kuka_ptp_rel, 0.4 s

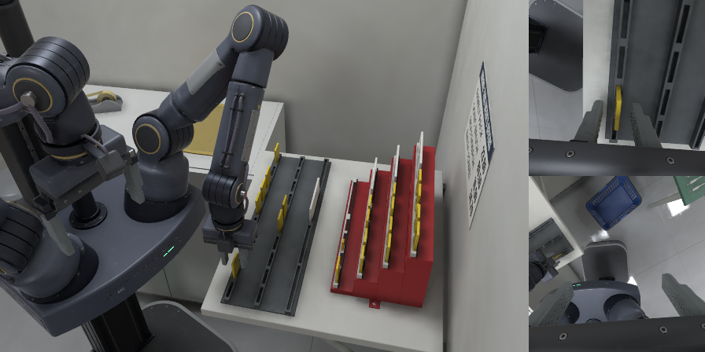R joints -19 11 16 70 -21 110 30, 378 -148 476, 0 0 -100, 0 -100 0, 110. L joints 13 36 30 134 -67 41 10, 311 139 56, 0 0 -100, 91 42 0, 34. Torso joints 584. Base. Camera 886 -371 978, -50 56 -66, 77 63 -6

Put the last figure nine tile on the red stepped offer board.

R: PTP_REL {A1 0.02, A2 -0.02, A3 -0.01, A4 0.06, A5 0.01, A6 -0.05, A7 -0.01}
L: PTP_REL {A1 0.09, A2 0.36, A3 -0.13, A4 0.03, A5 -0.59, A6 -0.09, A7 0.43}
L: GRIP(0.0)
